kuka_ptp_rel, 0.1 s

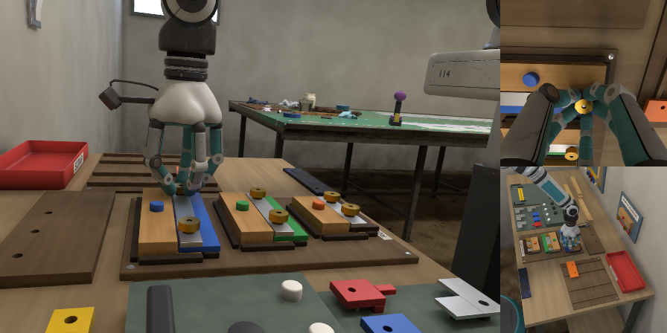R joints -1 49 92 0 39 143, 636 13 38, 0 0 -100, -78 -62 0, 23, tips 0 -20 146, 17 -11 146, 15 13 146, -7 18 146, -18 -2 146. Torso joints 782. Base. Camera 672 543 195, -24 -94 -23, -97 23 8

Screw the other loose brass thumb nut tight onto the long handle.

PTP_REL {A1 0.08, A2 -0.72, A3 0.37, A4 0.00, A5 0.35, A6 -0.08}
GRIP(32.7)
SET_thumb({thumb_x 0.0, thumb_y -5.3, thumb_z 1.1})
SET_index({index_x 5.4, index_y -1.0, index_z 0.9})
SET_middle({middle_x 2.1, middle_y 5.2, middle_z 0.6})
SET_ring({ring_x -4.4, ring_y 3.9, ring_z 0.9})
SET_little({little_x -5.0, little_y -3.4, little_z 1.1})
